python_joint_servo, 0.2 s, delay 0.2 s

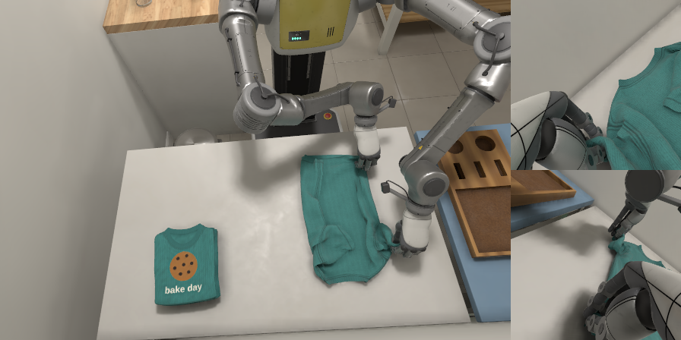R joints 86 17 -98 115 43 -89 124, 513 129 22, -1 0 -100, 100 0 -1, 0, tips 19 53 130, 27 64 136, 6 62 134, -11 57 132. L joints 94 43 -119 85 55 -30 84, 796 151 33, 0 0 -100, -99 17 0, 0, tips 19 -52 130, 25 -65 137, 4 -56 135, -11 -53 131. Torso joints 650. Base. Camera 964 -202 938, -45 -4 -89, 8 99 -8
right.servo_j([1.508, 0.295, -1.703, 2.009, 0.759, -1.548, 2.171])
right.gripper.move(0.000)
right.move_thumb(0.019, 0.053, 0.130)
right.move_index(0.027, 0.064, 0.136)
right.move_middle(0.006, 0.062, 0.134)
right.move_ring(-0.011, 0.057, 0.132)
left.servo_j([1.639, 0.747, -2.082, 1.492, 0.961, -0.520, 1.463])
left.gripper.move(0.000)
left.move_thumb(0.019, -0.052, 0.130)
left.move_index(0.025, -0.065, 0.137)
left.move_middle(0.004, -0.056, 0.135)
left.move_ring(-0.011, -0.053, 0.131)
torso.move(0.650)
base.move(0.000, 0.000, 0.000)

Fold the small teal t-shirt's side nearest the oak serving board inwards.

right.move_thumb(0.023, 0.084, 0.110)
right.move_index(0.020, 0.036, 0.123)
right.move_middle(0.006, 0.050, 0.129)
left.servo_j([1.648, 0.776, -2.097, 1.472, 1.020, -0.483, 1.388])
left.move_thumb(0.023, -0.082, 0.111)
left.move_index(0.020, -0.034, 0.122)
left.move_middle(0.005, -0.045, 0.128)
